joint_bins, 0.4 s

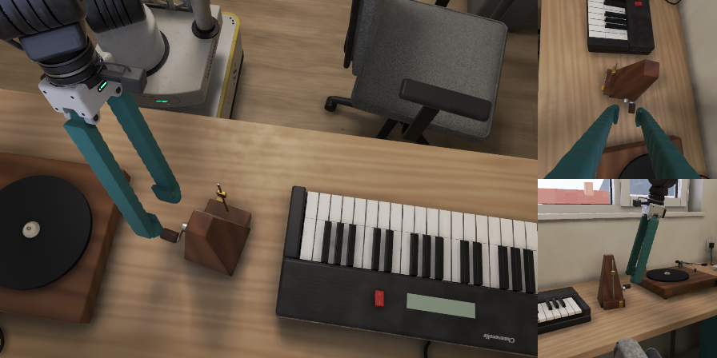R joints -28 -1 115 0 48 -52, 635 305 120, 27 14 -95, 95 -20 24, 46. Torso joints 101. Camera 805 534 827, -34 -5 -94, -15 99 0

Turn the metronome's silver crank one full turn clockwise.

127 134 136 128 114 127 40 128
